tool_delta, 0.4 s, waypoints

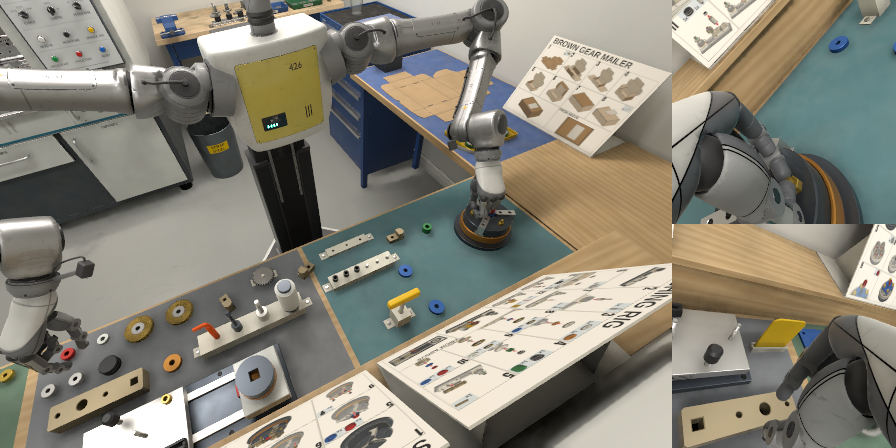R -532 563 196, 1 100 0, -28 0 -96, 10, tips 16 33 135, 17 71 136, 7 47 81, -11 43 71. L 357 653 597, 0 100 -1, -6 1 100, 0, tips 18 -41 119, 20 -58 120, 7 -48 68, -11 -46 60. Camera 732, -5 75 66, 100 6 0

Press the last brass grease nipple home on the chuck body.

R502501500500500500501t500500500i500500500m500500500r500500500 L501501499498500500500t501491500i501505501m500500500r500499500
